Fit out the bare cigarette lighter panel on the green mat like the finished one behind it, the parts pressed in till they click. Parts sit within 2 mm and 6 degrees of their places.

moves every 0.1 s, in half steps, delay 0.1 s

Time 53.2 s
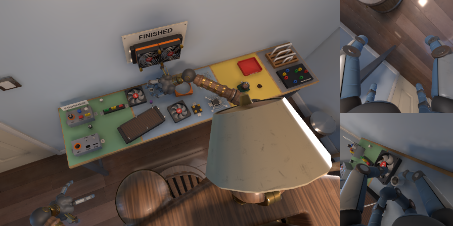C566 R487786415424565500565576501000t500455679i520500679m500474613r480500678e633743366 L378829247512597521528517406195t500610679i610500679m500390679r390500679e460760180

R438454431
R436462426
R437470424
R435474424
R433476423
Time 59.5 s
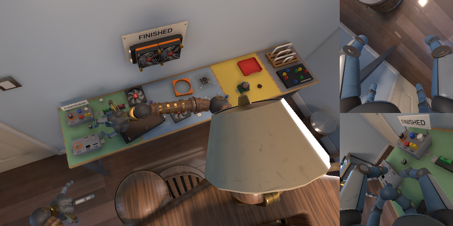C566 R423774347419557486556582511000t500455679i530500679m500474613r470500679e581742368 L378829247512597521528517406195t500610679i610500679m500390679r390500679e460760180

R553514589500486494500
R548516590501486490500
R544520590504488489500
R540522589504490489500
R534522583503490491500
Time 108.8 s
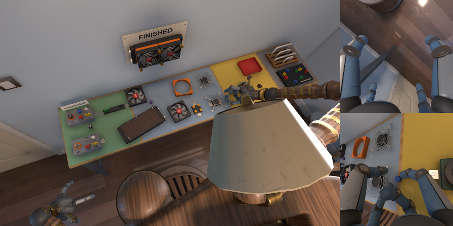C566 R618793412439572534563570465000t500455679i527500679m500474613r473500679e697656343 L378829247512597521528517406195t500610679i610500679m500390679r390500679e460760181

hold
R498500499
hold
R499498497
Ri490500500r510500500
hold
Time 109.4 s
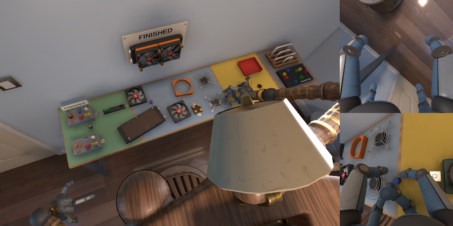C566 R617795413439572534563570465000t500455679i527500679m500474613r473500679e697658344 L378829247512597521528517406195t500610679i610500679m500390679r390500679e460760181

hold
hold
Rr502501500
Ri497499499r504501499
Ri496499499r505501498
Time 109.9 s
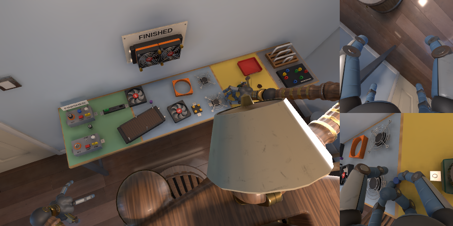C566 R617795413439572534563570465000t500455679i519500679m500474613r481500679e697658343 L378829247512597521528517406195t500610679i610500679m500390679r390500679e460760181

Ri495499499r506501498
Ri494500498r506501497
Ri493500497r507501497
Ri492501495r507501496
hold
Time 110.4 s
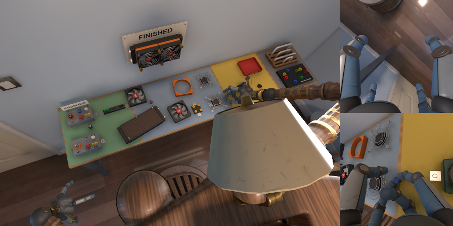C566 R617795413439572534563570465000t500455679i518500680m500474613r483500679e697658343 L378829247512597521528517406195t500610679i610500679m500390679r390500679e460760181

hold
R493474496
R482450492
R456440481
R430442470
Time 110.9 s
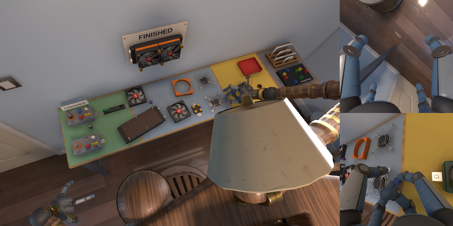C566 R616790412439572534563570465000t500455679i517501679m500474613r482501679e696654342 L379829247512597521528517406195t500610679i610500679m500390679r390500679e460760181

R417450464500498500500
R411458464
R407466463e518544489
R405472462e516560497
R403476462499498502500e511570506
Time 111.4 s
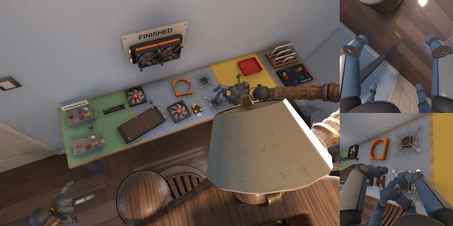C566 R593777403440572534563569465000t500455679i517501679m500474613r482501679e700656338 L378829247512597521528517406195t500610679i610500679m500390679r390500679e460761181

R404478460e504578512
R404480460e496586520
R404480460501498503500e484584530
R404482460e472578539
R404486460e458576549
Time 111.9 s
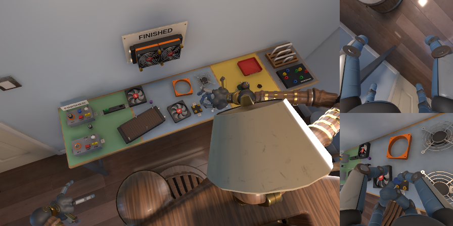C566 R566771393439572532563570466000t500455679i517501679m500474613r482501679e699677343 L378829247512597521528517406195t500610679i610500679m500390679r390500679e460760181

R402488459
R404486460502498501500
R404486460e424562563
R404490460
R402490459500498500500
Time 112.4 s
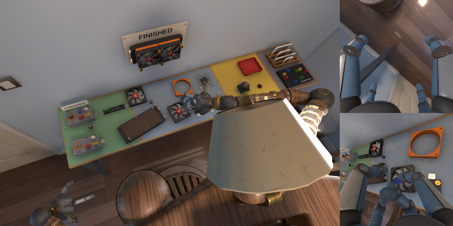C566 R538768382438572532563570467000t500455679i517501679m500474613r482501679e684697359 L378829247512597521528517406195t500610679i610500679m500390679r390500679e460760181

R402490459e397546563
R404492460e390540559
R404492460502498501500e386540551
R404494460e384536544
R404494460e384532538
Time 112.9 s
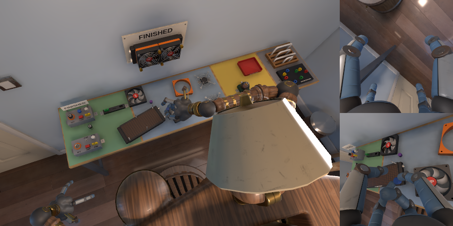C566 R510766372438572531564570468000t500455679i517501679m500474613r482501679e655710375 L378829247512597521528517406195t500610679i610500679m500390679r390500679e460760181

R405494462e381526530
R406494460501498503500e381522522
R406494460
R406496460
R406496460500498500500e381510503
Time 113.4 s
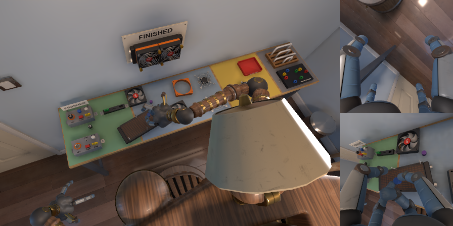C566 R483765361437571531564570469000t500455679i517501679m500474613r482501679e622717383 L378829247512597521528517406195t500610679i610500679m500390679r390500679e460760181

R404496460e382502499
R404498460501498503500e387506490
R406500460e391504485
R406498460
R406500460
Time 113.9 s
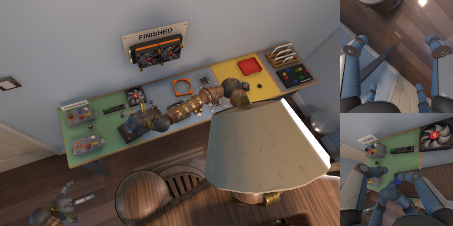C566 R455765350437572530565570469000t500455679i517501679m500474613r482501679e589719382 L378829247512597521528517406195t500610679i610500679m500390679r390500679e460760180

R405502462501498503500
R405504462e404494466
R406506460
R405506462501498503500
R407510463
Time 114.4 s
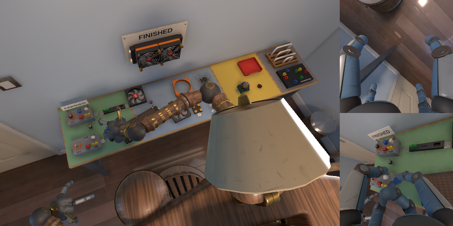C566 R428766339437572530565570470000t500455679i517501679m500474613r482501679e561718373 L378829247512597521528517406195t500610679i610500679m500390679r390500679e460760180

R411514464500498500500
R416518466e424492450
R427522472e436496451
R446526480e454504460
R465528486
